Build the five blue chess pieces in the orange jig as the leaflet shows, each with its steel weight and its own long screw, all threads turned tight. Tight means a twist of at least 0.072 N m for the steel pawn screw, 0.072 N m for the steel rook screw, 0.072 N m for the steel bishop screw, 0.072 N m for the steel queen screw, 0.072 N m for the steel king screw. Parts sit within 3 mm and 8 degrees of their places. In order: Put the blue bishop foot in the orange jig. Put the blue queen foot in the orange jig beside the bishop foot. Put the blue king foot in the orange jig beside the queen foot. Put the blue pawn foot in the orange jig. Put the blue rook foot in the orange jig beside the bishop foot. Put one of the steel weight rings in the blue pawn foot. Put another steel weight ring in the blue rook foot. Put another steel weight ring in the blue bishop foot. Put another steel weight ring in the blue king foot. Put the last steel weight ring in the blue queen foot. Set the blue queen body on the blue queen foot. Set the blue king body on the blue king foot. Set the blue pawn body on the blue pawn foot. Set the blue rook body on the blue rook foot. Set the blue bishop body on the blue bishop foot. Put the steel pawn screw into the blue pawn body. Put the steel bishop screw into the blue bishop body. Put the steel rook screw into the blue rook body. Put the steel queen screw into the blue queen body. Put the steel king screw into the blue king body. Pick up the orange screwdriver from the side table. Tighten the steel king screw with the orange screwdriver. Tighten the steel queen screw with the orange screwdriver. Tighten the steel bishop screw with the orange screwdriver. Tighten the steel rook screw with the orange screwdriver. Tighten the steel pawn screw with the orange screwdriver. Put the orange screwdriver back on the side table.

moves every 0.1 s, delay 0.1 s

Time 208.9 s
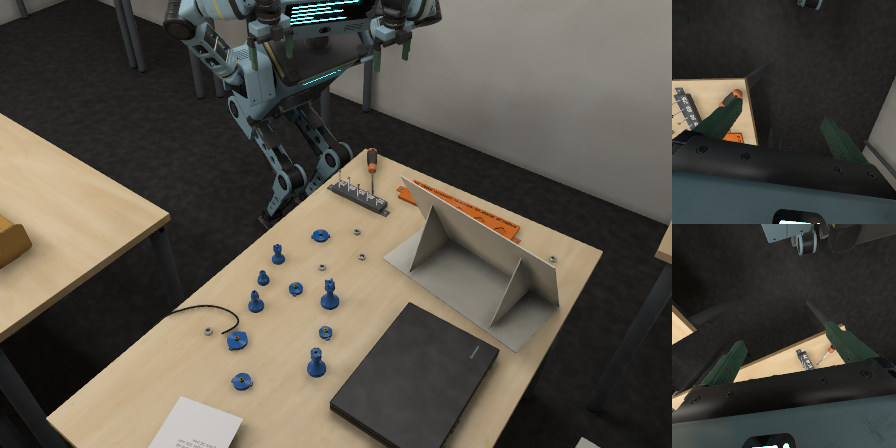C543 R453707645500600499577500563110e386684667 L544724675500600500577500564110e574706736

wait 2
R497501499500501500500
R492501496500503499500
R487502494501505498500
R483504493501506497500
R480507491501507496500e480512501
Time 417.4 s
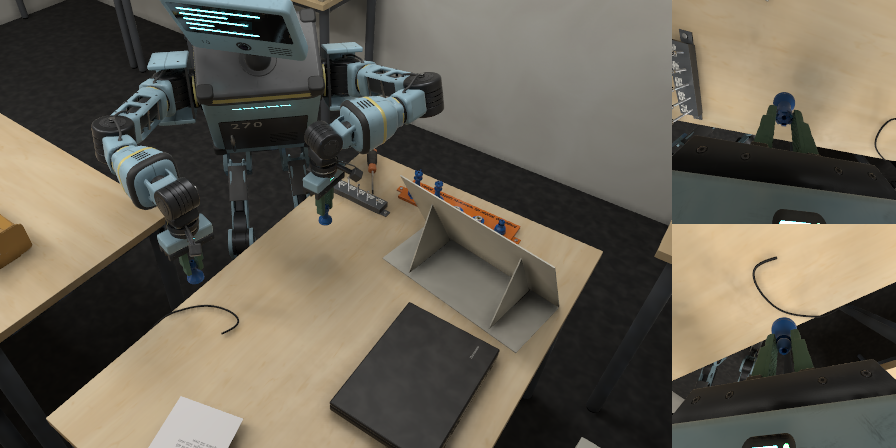C543 R417750479500600500423500436020e369701538 L495750531500600500442500418022e555692577

hold
R500499500 L500498500
R500494500e501495501 L500494500e501500500
R500487500e502491501 L500488500e502499500
R501482500499501500500e502487502 L500483500499500500500e501494500
R501479500e503484502 L500479500e500489501
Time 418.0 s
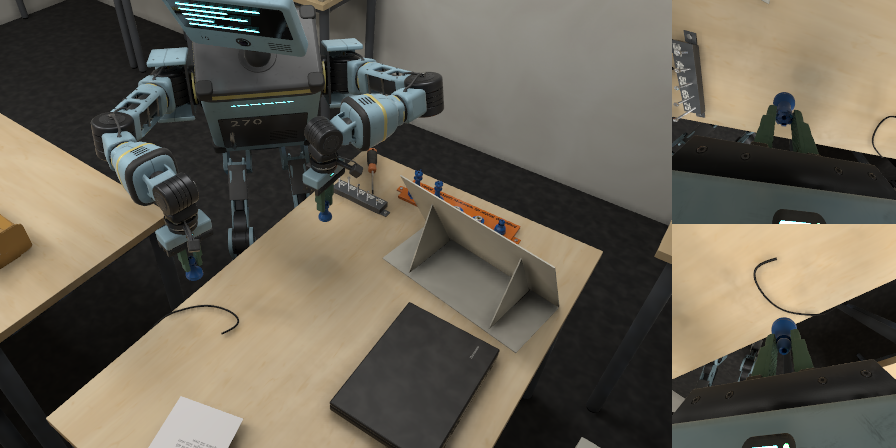C543 R417746479500600500423500436020e370699539 L495745531500600500442500418022e556692577

R500475500e504482502 L500475500e499487501
R500474500e504482502 L500474500e499487501
R500476500e504481502 L499477500e499485501
R500478500e503480503 L499478500e499483501
R500478500e503480503 L500478500e499482502
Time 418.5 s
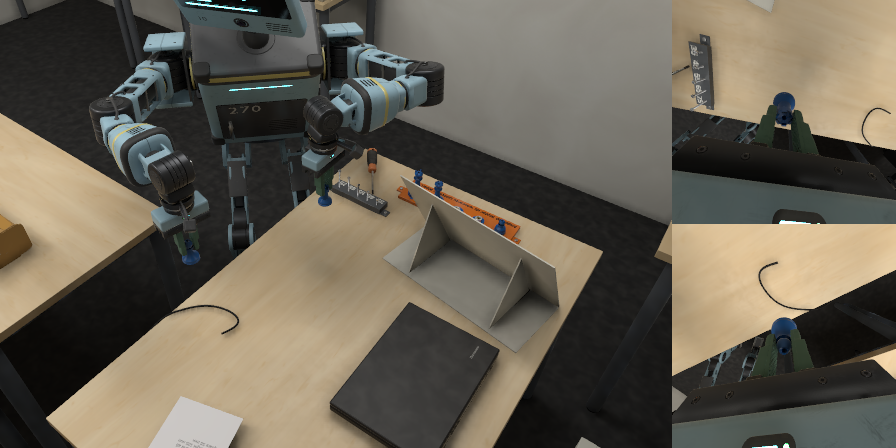C543 R417732479500600499423500437020e371689540 L494732531500600499442500418022e555684577

R500476500e504478503 L500477500499500500500e499482502
R500476500e504478503 L500476500e499481502
R500477500e504479503 L500477500e499481502
R500481500499500500500e503482503 L500482500e498484502
R500480500e504481504 L500480500e498483502
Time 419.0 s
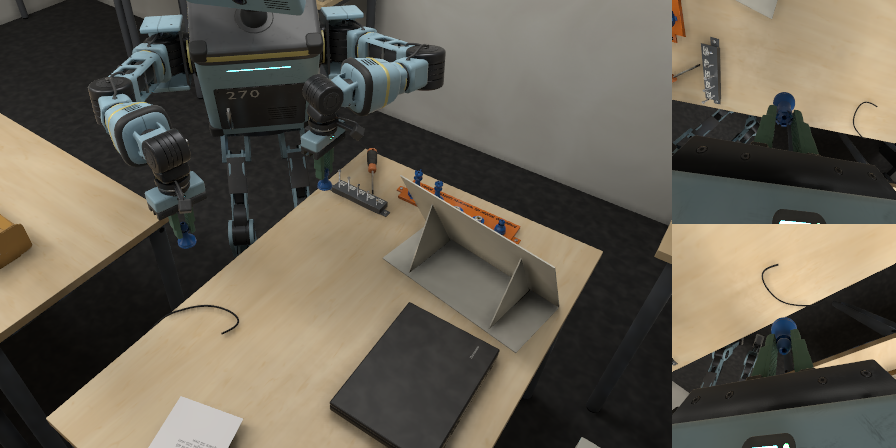C543 R417719479500600499423499437020e374677541 L495719531500600498442499418022e554674579

R500476500e506477505 L500476500e497479503
R501477500e508476505 L500477500e496479504
R501481500e508480505 L500481500e497481504
R500483500e508482506 L500483500e497483504
R500481500e510480507 L500481500e496482505
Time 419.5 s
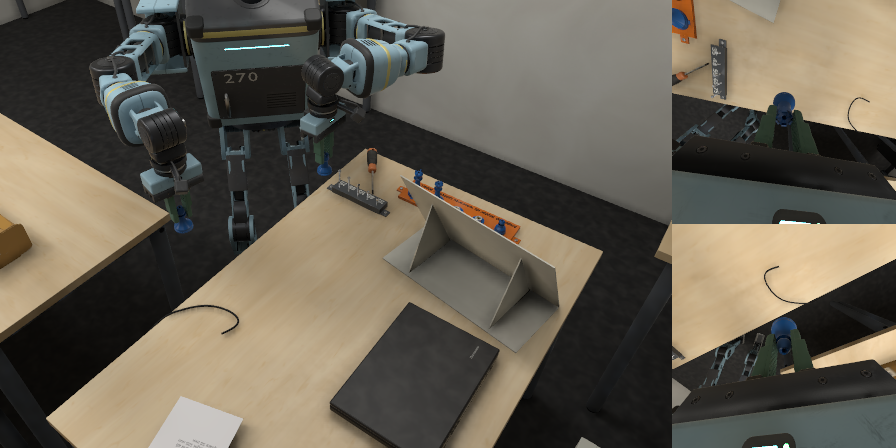C543 R417707479500600498423499437020e377666544 L495708531500600499442499418022e553663580

R500481500e514479508 L500481500e495482506
R500487501e519481510 L500486500e494483506
R500494500501500500500e520486510 L500492499e494487506
R500502500e515496504 L499500500501501500500e497498501
R500506500501500501500 L500504500
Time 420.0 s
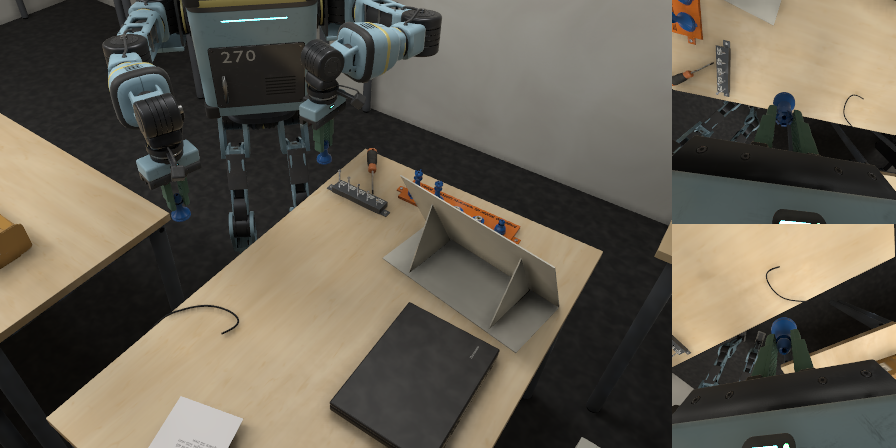C543 R417700479501600499423500436020e386655549 L495700531500600499442499418022e550654584

hold
R500495499
hold
hold
L508502502
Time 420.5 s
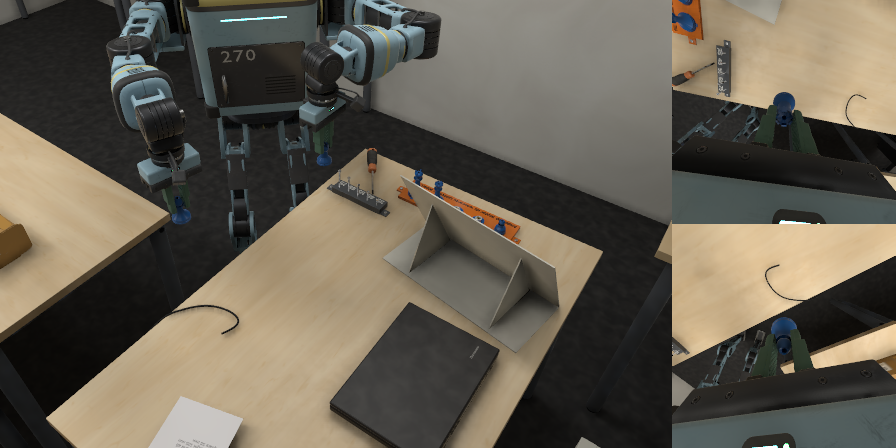C543 R417702479500600500423500436020e387656549 L495701531500600500442500419022e550655583

L518505504
L532509508500501501500
L543512511
L549514513501501500500
L550515513501502500500
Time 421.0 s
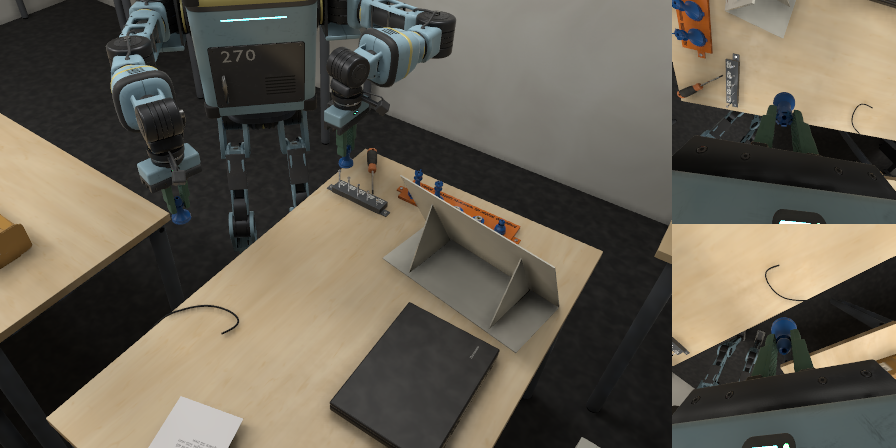C543 R417702479500600500423500436020e387656549 L510706535500600500441499419022e560658591

L550515513500502500500
L550515513
L551515512500501500500
L551516512500502500500
L551515512500502499500e518503531
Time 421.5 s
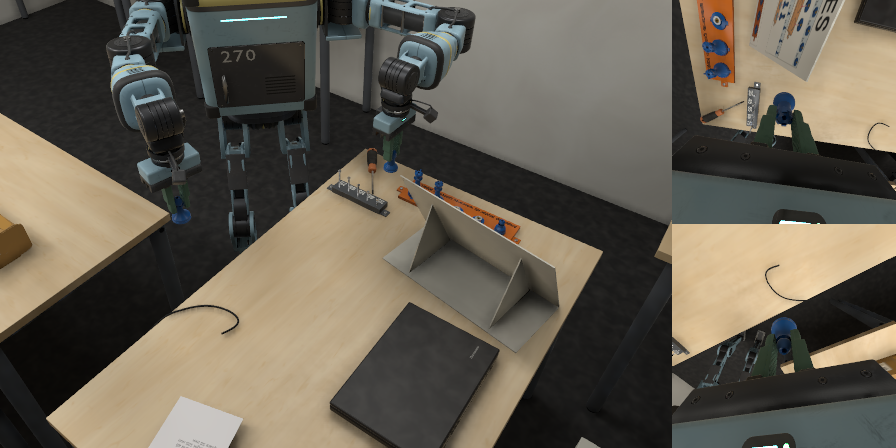C543 R417701479500600500423500436020e387656549 L539715543499600500439500421022e575664608

L550515512e515502529
L550515513500501500500e513504528
L550516513500502500500e511505526
L551516512e509504524
L551516512500501500500
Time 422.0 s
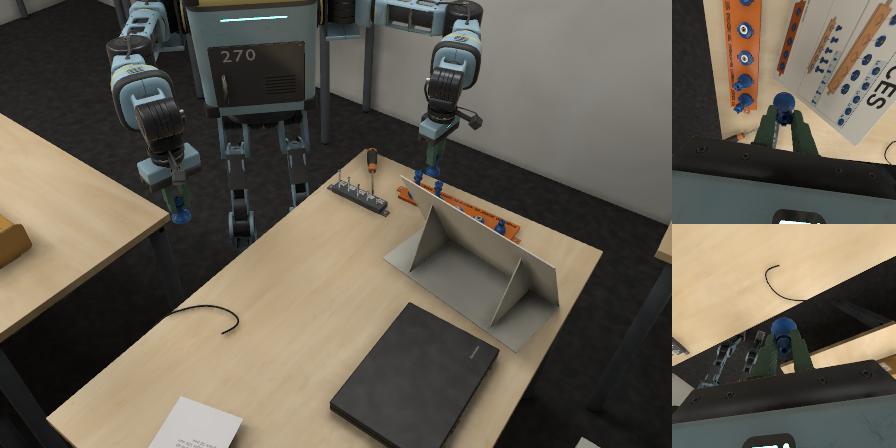C543 R417701479500600500423499436020e387656549 L567724550500600500436500423022e583666623

L551515512500502500500
L550516512
L547519512499501499500
L542524511499501499500
L532532508
